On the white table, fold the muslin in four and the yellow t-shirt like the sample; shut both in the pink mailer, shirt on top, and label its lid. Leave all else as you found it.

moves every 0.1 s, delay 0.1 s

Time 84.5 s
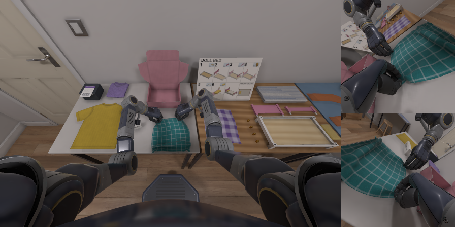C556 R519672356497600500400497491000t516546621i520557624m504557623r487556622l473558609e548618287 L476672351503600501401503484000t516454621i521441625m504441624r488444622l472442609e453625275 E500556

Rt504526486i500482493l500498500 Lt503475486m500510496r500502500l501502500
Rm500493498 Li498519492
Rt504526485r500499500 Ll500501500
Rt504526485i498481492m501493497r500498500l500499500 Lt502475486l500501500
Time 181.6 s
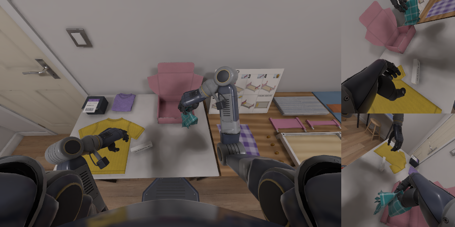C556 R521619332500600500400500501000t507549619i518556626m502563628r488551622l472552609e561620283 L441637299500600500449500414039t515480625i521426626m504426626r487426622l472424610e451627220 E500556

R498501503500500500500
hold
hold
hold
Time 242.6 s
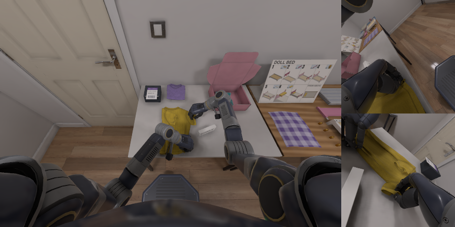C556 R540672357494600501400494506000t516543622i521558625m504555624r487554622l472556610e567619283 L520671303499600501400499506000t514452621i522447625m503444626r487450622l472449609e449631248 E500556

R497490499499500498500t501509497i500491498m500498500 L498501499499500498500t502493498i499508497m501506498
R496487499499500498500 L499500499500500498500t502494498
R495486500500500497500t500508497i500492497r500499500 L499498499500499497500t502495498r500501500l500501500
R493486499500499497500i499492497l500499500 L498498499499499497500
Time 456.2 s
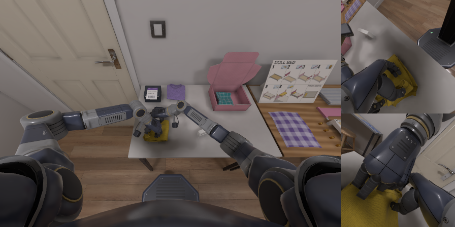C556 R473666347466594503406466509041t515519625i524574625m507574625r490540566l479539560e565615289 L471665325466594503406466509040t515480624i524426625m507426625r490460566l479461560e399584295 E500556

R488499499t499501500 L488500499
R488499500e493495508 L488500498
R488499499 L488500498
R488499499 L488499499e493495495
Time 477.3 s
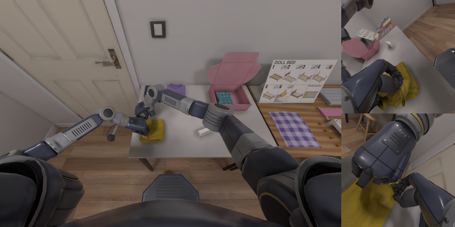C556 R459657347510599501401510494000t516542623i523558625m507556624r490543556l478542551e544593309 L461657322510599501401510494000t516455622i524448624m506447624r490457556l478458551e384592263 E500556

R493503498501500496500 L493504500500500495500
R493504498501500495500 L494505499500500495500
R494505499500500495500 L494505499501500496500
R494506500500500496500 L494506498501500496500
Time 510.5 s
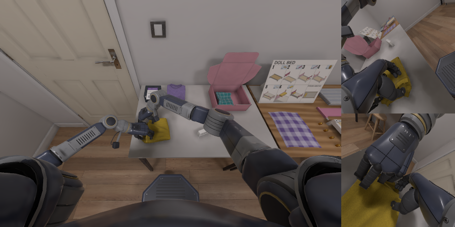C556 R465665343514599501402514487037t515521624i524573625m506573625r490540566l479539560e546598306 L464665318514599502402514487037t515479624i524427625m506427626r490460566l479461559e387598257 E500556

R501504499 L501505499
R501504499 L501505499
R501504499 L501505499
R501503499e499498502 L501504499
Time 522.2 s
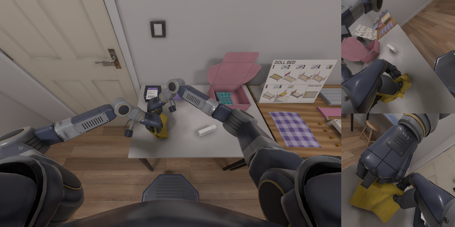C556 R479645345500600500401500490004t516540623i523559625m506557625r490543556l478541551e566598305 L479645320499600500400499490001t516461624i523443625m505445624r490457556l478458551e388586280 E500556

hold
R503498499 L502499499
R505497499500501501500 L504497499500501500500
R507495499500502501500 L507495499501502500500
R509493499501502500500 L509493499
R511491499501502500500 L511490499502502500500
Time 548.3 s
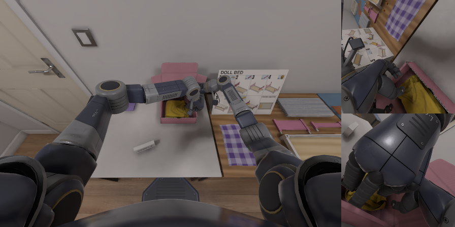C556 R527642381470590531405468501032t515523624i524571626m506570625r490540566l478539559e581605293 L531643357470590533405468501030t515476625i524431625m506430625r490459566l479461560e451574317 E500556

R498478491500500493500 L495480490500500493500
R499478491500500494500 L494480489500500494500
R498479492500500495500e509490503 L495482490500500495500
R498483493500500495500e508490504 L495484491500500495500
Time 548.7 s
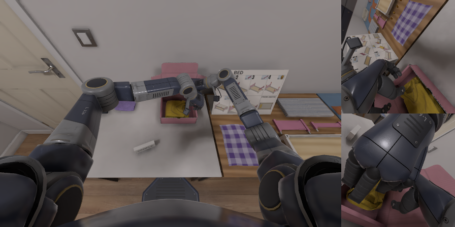C556 R527634378479593531402478501032t515523624i524571626m506570625r490540566l478539559e585603292 L530635353479592533403478501030t515476625i524431625m506430625r490459566l479461560e442571318 E500556

R499486494500499496500 L496488493500500496500
R499490495 L497492495
R499495497500500499500 L498495497500500499500
hold
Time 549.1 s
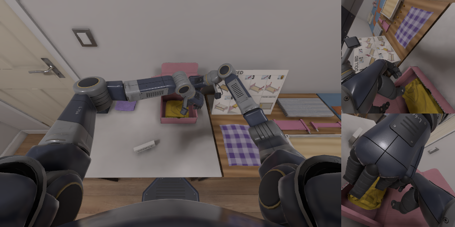C556 R527629376483594531402483500032t515523624i524571626m506570625r490540566l478539559e588600293 L529630351483593533402482501030t515476625i524431625m506430625r490459566l479461560e437570317 E500556

L499499498
R499499499
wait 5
R498501500i500499500 L498501500
R496503501500500499500m500499500 L496503502500500499500t500499500i500501500m500501500
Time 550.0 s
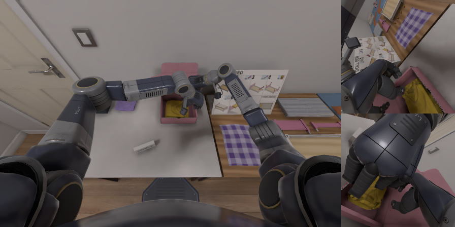C556 R527629376484594531401483501032t515523624i524571626m506570625r490540566l478539559e588600293 L529630351484593533402483501030t515476625i524431625m506430625r490459566l479461560e436570317 E500556

R494506502500500498500t500501500 L493506504499500498500
R493509504499500498500t500500501i500499500 L491508505499499498500t500498500i500499500
R492512505499500497500t500505499i499497499m500498499 L489511506499499497500t500499500i500501500m500501500
R491514505500500497500t500503500i500498500m500498500 L488513507499500497500i500499500
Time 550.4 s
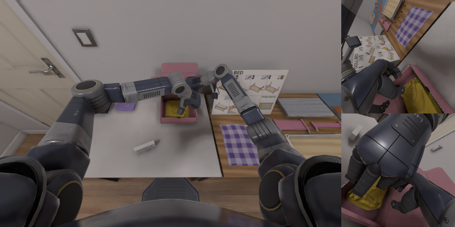C556 R525632378486594530401485501031t515524625i524569626m506569625r490540566l478539559e586600295 L526633353486594532401485500028t515474625i524431625m506431625r490459566l479461560e434573316 E500556

R491515505500500497500t500505499i500497499m500497499 L488514507499500497500t500495499i500502500m500502499
R492516505500500496500t500501500i500498500m500498500 L490515506499500496500t500498500i500502500m500502500
R493515504500500496500t500505499i500498499m500498499 L491515505499500496500t500495499m500502500e491511494
R493515504500500497500t500500501i500499501m500499501 L491515505499500497500t499500500i500502500
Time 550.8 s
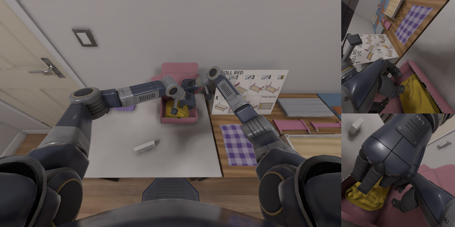C556 R522639380491595530400491501023t515528624i524566625m506566625r490540566l478539559e582599298 L522640356491595530400491500023t516471624i524433625m506433625r490459566l479461560e430578314 E500556

R494516503500500497500t500504499i500499500m500498500 L491516504499500497500t500497500
R494516502500500497500t500498501i500500501m500500501 L493516503499500497500t500502500i500499500
R495516502499500497500 L493516503500500497500i500501500
R495517502499500497500 L493517503500500497500t500502500
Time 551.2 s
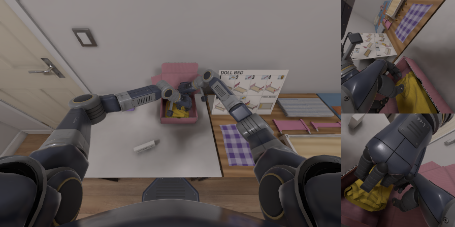C556 R519647382496596529400495501021t515530624i524565625m506565625r490540566l478539559e578599300 L518647358495596529400495500022t515470624i524434625m506434625r490459566l479461560e427583311 E500556

R496517502500500498500 L494517502499500497500i500501500
R497517501500500498500 L495518501499500498500
R497517500499500498500 L497518501500500498500e503509496
R498517500500500498500 L498518501500500498500
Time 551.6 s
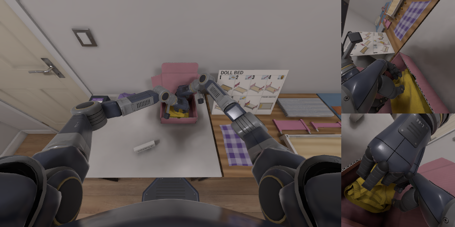C556 R518655383499596528400499501023t515528625i524565626m506565626r490540566l478539559e574599301 L516655360499596528400499501022t515472624i524435625m506434625r490459566l479461560e426589308 E500556

R499517500 L499518500
R500517499 L499518499
R500516499 L500516499
R500514498 L500513499
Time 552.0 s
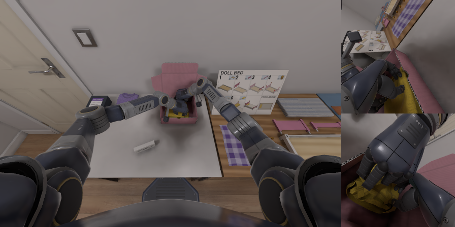C556 R518663384500596528400500501023t515528625i524565626m506565626r490540566l478539559e570600302 L516664360500596527400500500022t515472624i524435625m506434625r490459566l479461560e428594306 E500556

R500509498 L500509499
R500505499 L500506499
hold
Rt500501500
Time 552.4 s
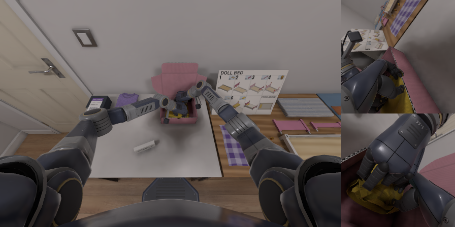C556 R518667384500596528400500501023t515528625i524565626m506565626r490540566l478539559e568601302 L516668360500596527400500500022t515472624i524435625m506434625r490459566l479461560e430596305 E500556

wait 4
R501499498t500500499
hold
hold
hold
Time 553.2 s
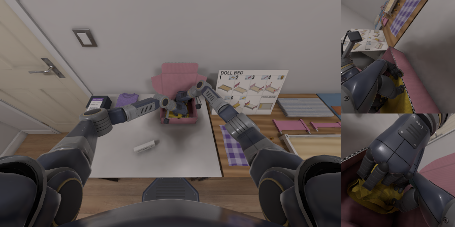C556 R518667384500596528400500501022t515529624i524565626m506565626r490540566l478539559e568601302 L516668360500596528400500500022t515472624i524435625m506434625r490459566l479461560e430596305 E500556

hold
R500500499
R500501499t500500501 L499500499
L499501499
R499500499
R499501499
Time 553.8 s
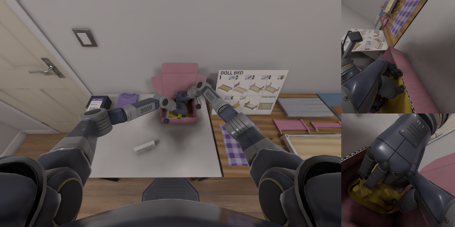C556 R518667384500596528400500501022t515528625i524565626m506565626r490540566l478539559e568601302 L516668360500596527400500500022t515472624i524435625m506434625r490459566l479461560e430596305 E500556

L500500499
R500500499
R500501499 L500501499
hold
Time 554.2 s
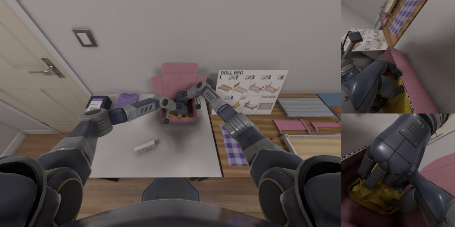C556 R518668384500596528400500501022t515528625i524565626m506565626r490540566l478539559e568601302 L516668360500596527400500500022t515472624i524435625m506434625r490459566l479461560e430597305 E500556

hold
R500501499i500500499 L500500499
Rt500500499 L500501500t500500501
hold
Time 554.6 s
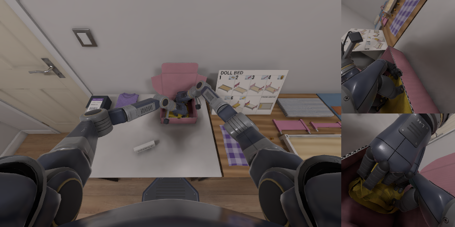C556 R518668384500596528400500501022t515528625i524565625m506565626r490540566l478539559e567601302 L516668360500596528400500500022t515472624i524435625m506434625r490459566l479461560e430597305 E500556

hold
R500501499t500502500m500498499 Lt500496499i500501500m500501500
Rt501510498i499497499m500495498r500500498l500500499 L500501499t501490497i500504499m500504499r500500498l500500498
R500500500t502518495i499493498m500491496r500500497l501500497 Lt501487496i499506499m500506498r500500497l501500497
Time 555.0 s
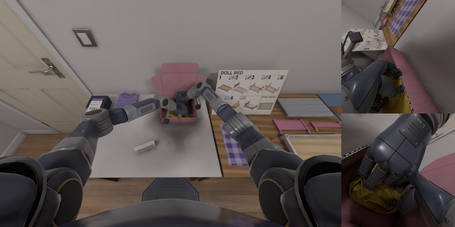C556 R518669384500596528400500501022t515529624i524565625m506565625r490540566l478539559e567601302 L516669361500596528400500501021t515471625i524435625m506435625r490459566l479461560e430597305 E500556

Rt502520494i499492498m499491497 Lt501491498i499504499m500504499
R500501499t501512496r500500497l501501497 L499501500t500497500r500500497l501499497
Rt500504499i500497500m500497500r500500497 Lt500501501r500500497
Rt500500501i500498500m500499500l500500498 Lt500503501i501500501m500500501l500500498
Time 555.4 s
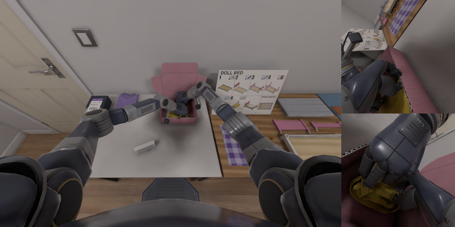C556 R518669385500596528400500501002t516542621i523560623m506558623r490540562l479540556e567601303 L516669361500596527400500501006t516461622i523439624m506439624r490459562l479461556e431597305 E500556

R500501499t500498501i500499500r500500497l500500498 Lt500503501r500499498l500499498
R500502499t500497502i500500501m500500501l500500498 Lt500503501l500499499
Rt500496501r500501498l500501498 Lr500500501l500500501
Rt500496502i500501501m500501501r500502500l500501500 Ll500501502
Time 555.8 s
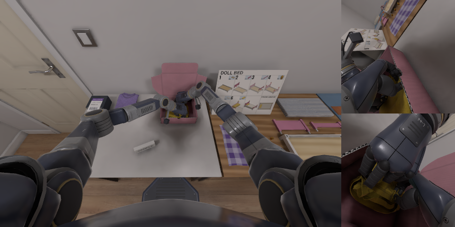C556 R518669385500596528400500501004t516540622i523560624m506558624r490540559l479540553e566601303 L516669361500596527400500500009t515463623i524440625m506439625r490459560l479459554e431597305 E500556

Rr500501501l500500501 Lt500502501r500500503l500501502
R500502499t500497501 Ll500500502
Rt500496501m500502501r500499503l501499503 Lt500503500i500499500m500499500r500500502
R501502499t500494501i501502501m501503501r500498504l500499504 Lt500504500i500498500r500501503l500500502
Rt500494501m501503500r500499506l500499503 Lt500505501m500498501
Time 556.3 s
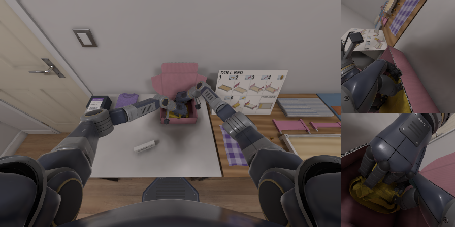C556 R518669385500596528400500501007t515538623i523560625m506559625r490541560l479540554e566601303 L516669361500596527400500500010t515464624i524440625m506439625r490459563l478460557e431597305 E500556

Ri501501501m500501500 Lt500502501m500499501l500501502
Rr500500502l500500502 Lt500496500i500502500m500502500
Rt500497501r500501501 Lt501490497i500504499m500504498r500500498l501500498
Lt501489497i499505499m500505498r500500497
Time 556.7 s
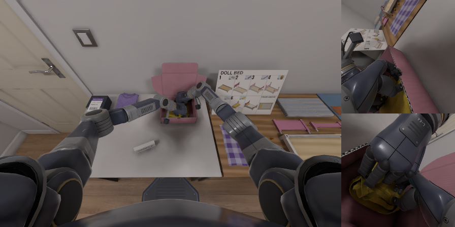C556 R518669385500596528400500501012t515534624i524560625m506561625r490540566l478539558e566601303 L516669361500596527400500500012t515466624i523439625m506439625r491460565l478461559e431597305 E500556

Rt500502500i500499500m500499500 Lt501489496i499506498m500505498
Rt501509498i499495499m500496499r500500498l501500499 Lr500500497l501499498
Rt501514495i499493497m500493497r500500497l501500497 L499501499t501494498l501499498
Ri499493498 Lt501495498i500504499r499500497l500500498
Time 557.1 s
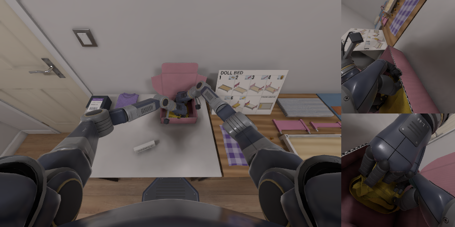C556 R518669385500596528400500501009t515535624i523559625m506560625r490541566l478539559e566601303 L516669361500596527400500500001t515458622i523442624m506443623r491460562l479460556e431597305 E500556

R500502499t502513496i499493498m500494498r500500497l501500497 Lt502489496i499507498m499506498r499500497l500500498
R500502499t502514495i499492498m500494498r499500497 Lt502488495i499508498l500500498
Rt502516494i498491497m499493497l500500498 Lt502486494i499509497m499507497r500499498l500499498
Rt502517493i498490496m499492496r500500497l500500498 Lt502485494m500507497r500499498
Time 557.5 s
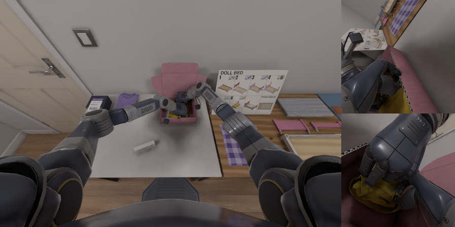C556 R518669385500596528400500501002t515540623i523557625m506557624r490540562l479539555e566601303 L516669361500596528400500500000t515457622i523442625m506444623r490460559l479460553e431597305 E500556

Ri498490496l500500498 Li498509497l500499499
Rt502517493r500501497l500501498 Lr500499499l500499499
Li498510497m500508497
Rr500501498l500501499 Lt502485494r500498499
Ri498490496m500492496r500501498l500501499 L500501500t502484493
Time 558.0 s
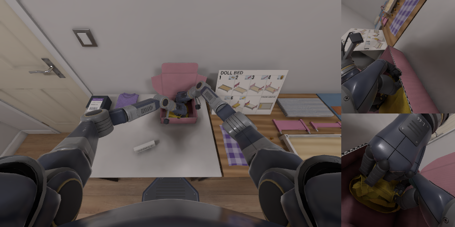C556 R518669385500596528400500501001t515540623i523556625m506556624r490541558l479540552e566601303 L516669361500596527400500500000t515457622i523443625m507444624r490459557l478458551e431597305 E500556

Li499510496
Rt502518493r499501499l500501499 Lt502483493m499508496
Rr499502499 L499501499i498510496
hold
Ri499489496 L499501499
hold
Rm499491496 Li498511496
hold
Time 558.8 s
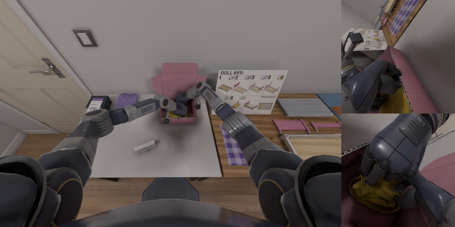C556 R518669385500596528400500501001t515540623i524556625m506556624r490543556l478542551e566601303 L516669361500596527400500500000t515457622i523443625m507445624r490457556l478458551e431597305 E500556

hold
R501501498 L499499499
R501499498 L500497499
R501496498 L500495499
R502494498 L501493499
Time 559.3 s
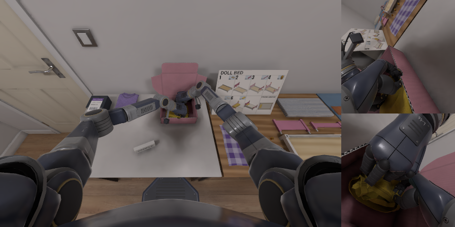C556 R518669385500596528400500501001t515540623i524555625m506556624r490543556l478542551e566601303 L516668361500596527400500500000t515457623i523443625m507445624r490457556l478458551e431597305 E500556

R502492498t502519492 L501492498500500501500
R502491498 L501492498
R502491498500500501500 L502492498500500501500
R502491498500500502500 L503492499500500502500
